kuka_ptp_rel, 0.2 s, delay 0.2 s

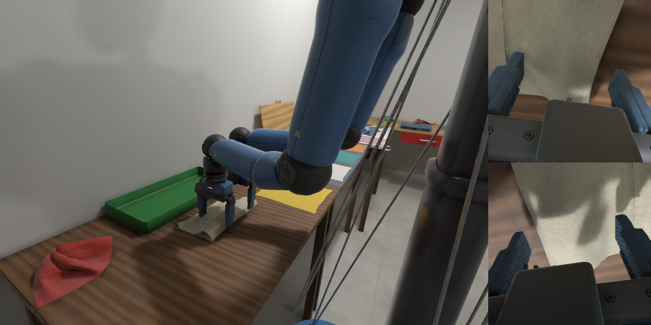R joints -24 7 83 0 -90 -66, 440 -51 41, 0 0 -100, 100 0 0, 94. L joints -21 4 86 0 -90 -69, 435 80 40, 0 0 -100, -100 0 0, 94. Torso joints 776. Base. Camera -2 626 456, 50 -80 -32, -84 -54 4

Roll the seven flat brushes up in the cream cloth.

R: PTP_REL {A1 0.02, A2 0.16, A3 -1.20, A4 0.00, A5 1.04, A6 -0.02}
L: PTP_REL {A1 0.03, A2 0.13, A3 -1.18, A4 0.00, A5 1.06, A6 -0.03}
